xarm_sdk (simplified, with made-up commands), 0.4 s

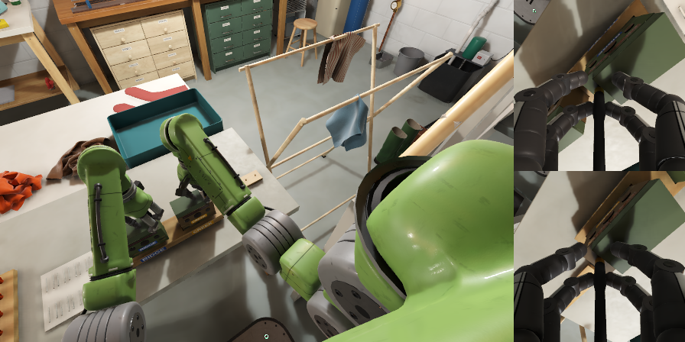R 525 -119 1004, 1 0 -100, 73 68 0, 24, tips 19 -20 147, 18 20 147, -18 12 144, -18 -12 144. L 524 52 1003, 1 -1 -100, 73 68 0, 24, tips 18 20 147, 18 -20 147, -18 -12 143, -18 12 143. Base. Camera 95 -41 1625, 52 -34 -78, -54 -84 0
right.set_servo_cartesian([524.7, -118.9, 1004.1, 179.8, 0.4, 133.0])
right.set_gripper_position(161)
right.move_thumb(18.5, -20.1, 146.7)
right.move_index(18.4, 19.9, 146.7)
right.move_middle(-18.4, 12.1, 144.1)
right.move_ring(-18.4, -11.6, 143.8)
left.set_servo_cartesian([523.6, 52.5, 1003.1, 179.8, 0.8, 132.9])
left.set_gripper_position(163)
left.move_thumb(18.4, 20.1, 146.5)
left.move_index(18.4, -20.0, 146.8)
left.move_middle(-18.4, -11.6, 143.3)
left.move_ring(-18.4, 12.1, 143.5)
base.move(0.0, 0.0, 0.0)

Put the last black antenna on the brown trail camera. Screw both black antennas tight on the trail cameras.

right.set_servo_cartesian([528.2, -116.3, 999.0, 180.1, -0.1, 116.6])
right.set_gripper_position(164)
right.move_thumb(18.5, -20.3, 147.0)
right.move_index(18.4, 20.2, 146.8)
right.move_middle(-18.4, -6.2, 135.7)
right.move_ring(-18.4, 5.4, 136.5)
left.set_servo_cartesian([527.5, 55.7, 998.4, 179.7, 0.0, 116.6])
left.set_gripper_position(164)
left.move_thumb(18.4, 20.5, 146.7)
left.move_index(18.4, -19.8, 147.0)
left.move_middle(-18.4, 6.1, 136.3)
left.move_ring(-18.4, -5.4, 135.8)
base.move(0.1, -0.1, 0.0)
